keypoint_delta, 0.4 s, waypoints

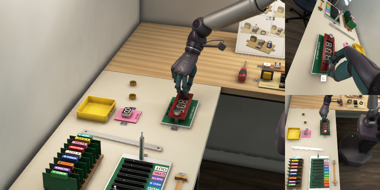R 175 839 1536, 0 100 1, -60 1 -80, 16, tips 16 30 124, 24 60 126, 6 61 126, -10 40 59, -21 39 53. Base. Camera 898, 1 49 87, 100 -2 0

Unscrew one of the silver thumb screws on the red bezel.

R500499501470501490531501508t501516495i498493497m500492497r500501499l500500499 B500500500
